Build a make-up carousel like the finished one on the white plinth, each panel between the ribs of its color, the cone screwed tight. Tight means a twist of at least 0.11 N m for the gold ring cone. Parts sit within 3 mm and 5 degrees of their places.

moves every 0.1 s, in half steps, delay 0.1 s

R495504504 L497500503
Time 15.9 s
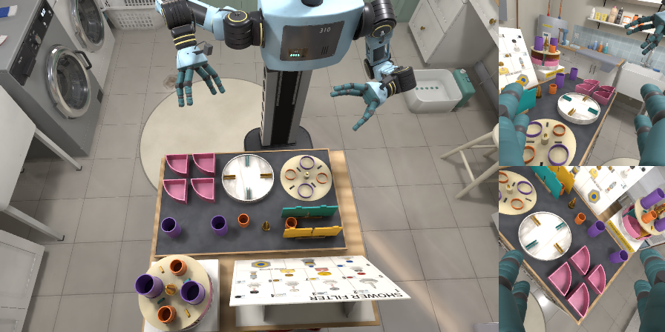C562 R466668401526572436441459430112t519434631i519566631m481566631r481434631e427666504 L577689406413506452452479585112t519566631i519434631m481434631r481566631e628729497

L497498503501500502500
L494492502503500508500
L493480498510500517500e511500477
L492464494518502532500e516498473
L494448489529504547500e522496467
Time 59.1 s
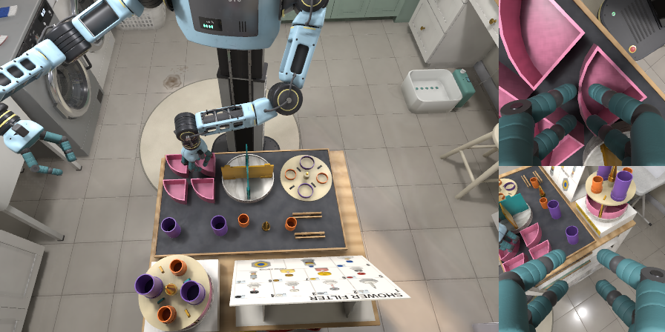C562 R382667342562571466452500412029t519477631i519523631m481523631r481477631e370649432 L454739382501600500570500572009t519513630i519488630m481488630r481512630e527677405

L502536500
L502524500t500501500
hold
hold
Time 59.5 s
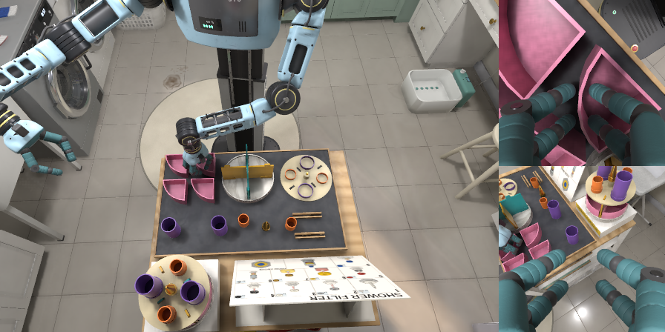C562 R382667342562571466452500412029t519477631i519523631m481523631r481477631e370649432 L454744382500600500570500571013t519515631i519486631m481486631r481514631e526678407

L502502502
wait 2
L502502502500498502500t500495500i500505500m500505500r500496500
hold
L502502502500496500500t500495500i500505500m500505500r500496500
L502500500500496500500t500495500i500505500m500505500r500496500
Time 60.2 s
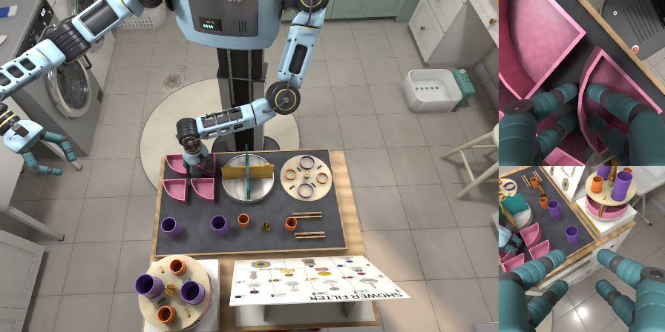C562 R382667342562571466452500412029t519477631i519523631m481523631r481477631e370649432 L454745382500600500570501572007t519511631i519489631m481489631r481512631e526678407

L502500500500496500500t500495500i500505500m500505500r500496500
L502500500500496500500t500495500i500503500m500505500r500496500
L502502502500496500500t500496498i500506497m500505498r500495498
L502502502500496500500t500488493i500518490m500517490r500483491
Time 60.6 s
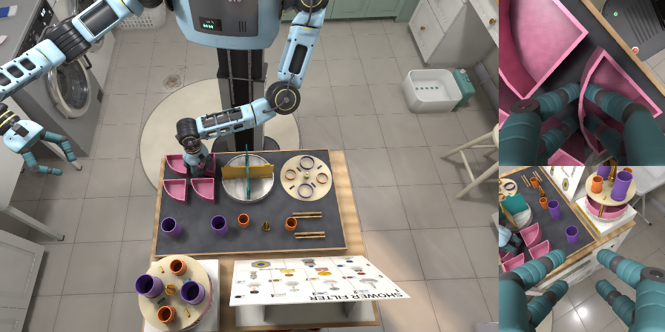C562 R382667342562571466452500412029t519477631i519523631m481523631r481477631e370649432 L454744382500600500568500573000t519508632i519491632m481492632r481509631e526678407

L502502502500496500500t500482489i500528482m500527483r500474484
L502496502500496500500t500480488i500530480m500529480r500471481
L502476502t500481489m500528481r500472482
L502448500e510484481
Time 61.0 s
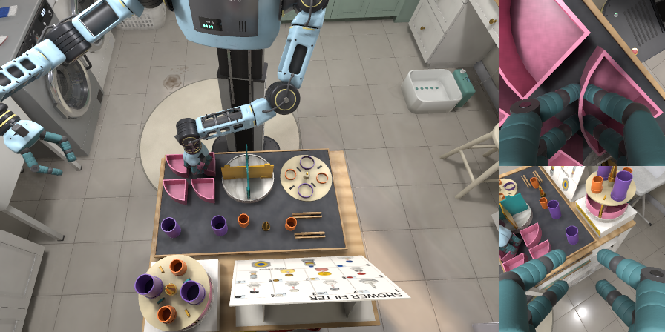C562 R382667342562571466452500412029t519477631i519523631m481523631r481477631e370649432 L454744382500600500566500575000t518506630i519493631m481494630r481507630e525678407

L504416500e512476473
L506394501500498500500e513472469
L510380499500494500500e513470469
L523376494500486500500
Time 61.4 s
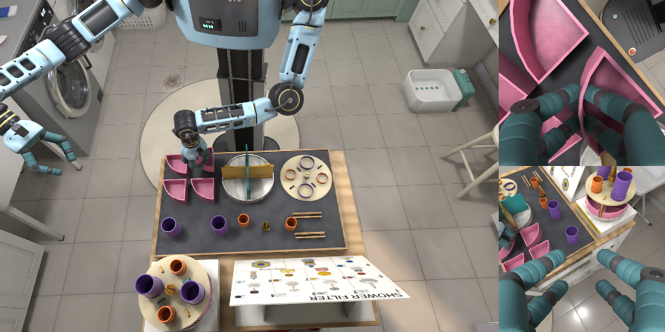C562 R382667342562571466452500412029t519477631i519523631m481523631r481477631e370648432 L454732382500600499566501575000t518506630i519493631m481494630r481507630e528676404

L544384484500474500500
L569396472500458500500e551462462
L596424460502440498500e580452457
L617450450502428498500e602446458
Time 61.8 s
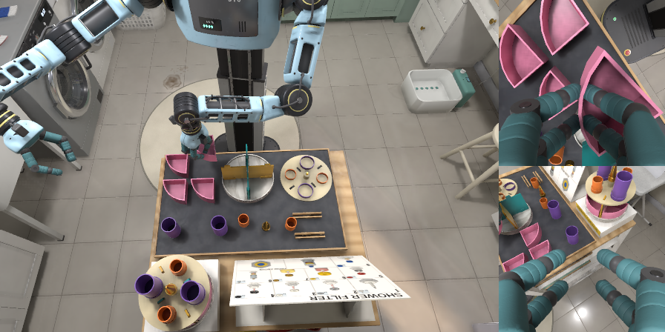C562 R382667342562571466452500412029t519477631i519523631m481523631r481477631e370649432 L459712380499600499555501583000t518506630i519493631m481494630r481507630e534672399

L629472445502418498500e608462477
L635484443502414498500e607474495
L635490443502414500500e606474505
L635492443500414500500e601474513
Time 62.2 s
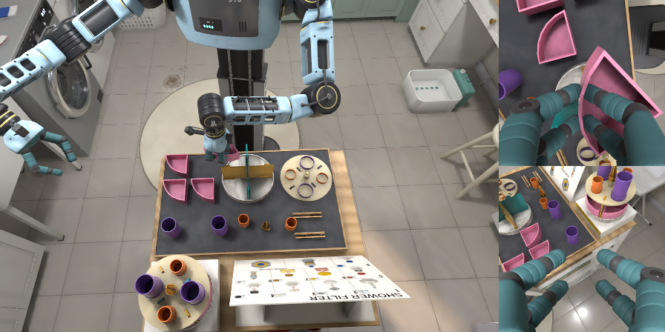C562 R382667342562571466452500412029t519477631i519523631m481523631r481477631e370649432 L479705371500600500514501599000t518506630i519493631m481494630r481507630e552665395

L635494443500414500500e595474518
L635498445500414498500
L629514449502416498500
L616538456500420498500
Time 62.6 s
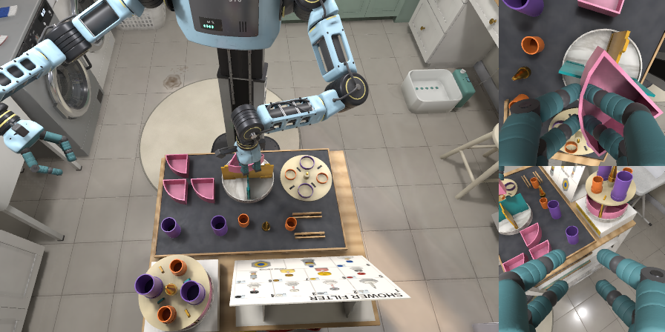C562 R382667342562571466452500412029t519477631i519523631m481523631r481477631e370649432 L502704361499600500464500593000t518506630i519493631m481494630r481507630e569662398

L585570473500434498500
L551598492500452498500
L515612511500474498500
L490614521498488500500
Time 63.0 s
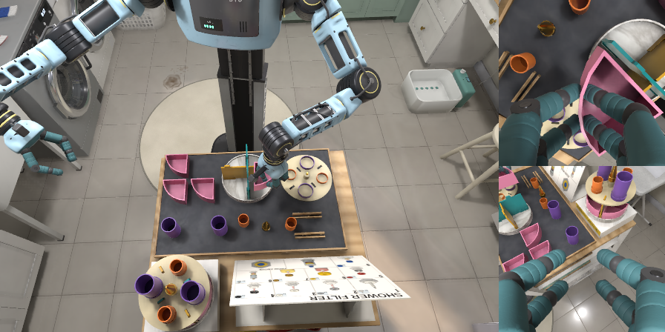C562 R382667342562571466452500412029t519477631i519523631m481523631r481477631e370649432 L518713355500600501429499571000t518506630i519493631m481494630r481507630e577664404

L480600522
L480580520
L487550515
hold
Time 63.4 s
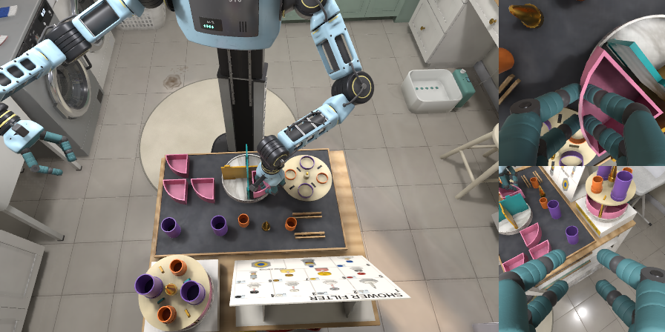C562 R382667342562571466452500412029t519477631i519523631m481523631r481477631e370649432 L516731358500600500425500566000t518506630i519493631m481494630r481507630e575670407

hold
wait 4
L500500502
hold
hold
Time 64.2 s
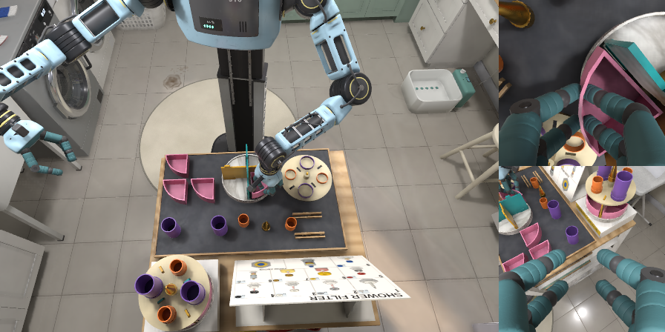C562 R382667342562571466452500412029t519477631i519523631m481523631r481477631e370649432 L515734359500600500425500567000t518506630i519493631m481494630r481507630e574671408

L500502502
L500506502502502500500
L500510504502504500500
L498514504
L498516504
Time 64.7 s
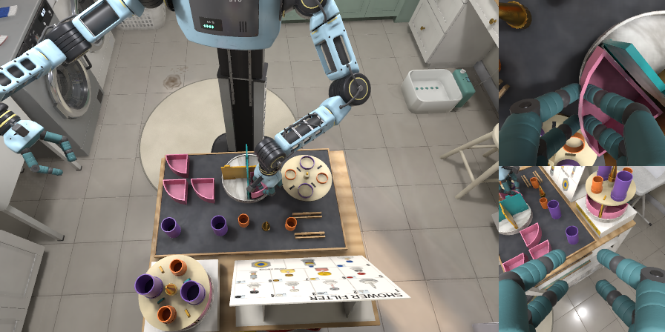C562 R382667342562571466452500412029t519477631i519523631m481523631r481477631e370649432 L515734359500600501426499568000t518506630i519493631m481494630r481507630e573671408

L498516504500502500500
L500514504
L499514506
L500514504
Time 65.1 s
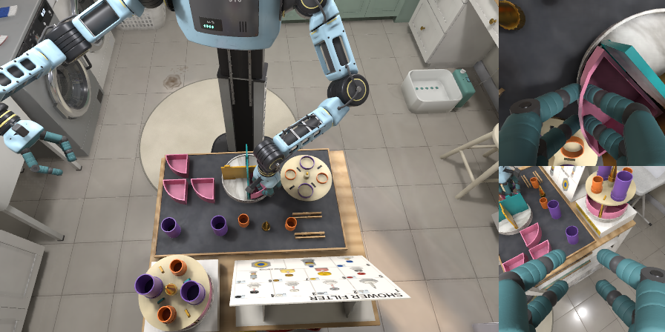C562 R382667342562571466452500412029t519477631i519523631m481523631r481477631e370649432 L514737359500600501427499569000t518506630i519493631m481494630r481507630e573672408

L502516504
L502516502
L502514502
L500512502
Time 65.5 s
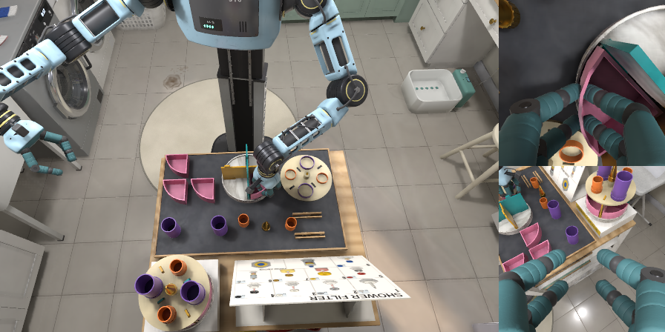C562 R382667342562571466452500412029t519477631i519523631m481523631r481477631e370649432 L514739359500600501427499569000t518506630i519493631m481494630r481507630e572673408

hold
hold
hold
R517518508504502504500t500505500i500495500m500495500r500505500 Lt501485492i500525485m500523485r500477486
R533538511509502511500 Lt500494498i500510496m500509496r500491496
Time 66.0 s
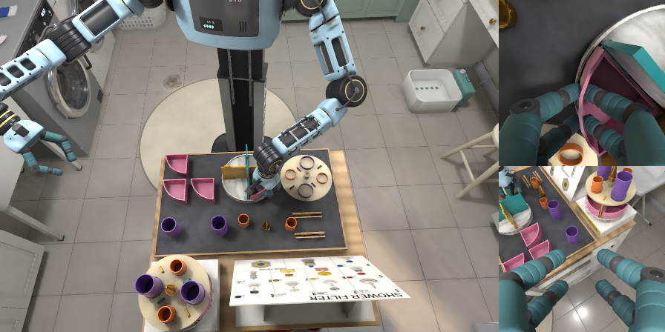C562 R382667342562571466452500412029t519477631i519523631m481523631r481477631e370649432 L514740360500600501427499569000t518506630i519493631m481494630r481507630e572673408

R557566517516506519500t500505500i500494500m500494500r500506500 Lt500501500i500499500m500499500r500501500
R573588520520506526500t500501500i500498500m500498500r500502500 Lt500503500i500497500m500497500r500503500
R586602523524508530500t500507498i500490497m500490497r500510497 Lt500505500i500496500m500496500r500505500
R590610524525510532500t500503500i500498500m500497500r500503500 Lt500507500i500494500m500493500r500507500
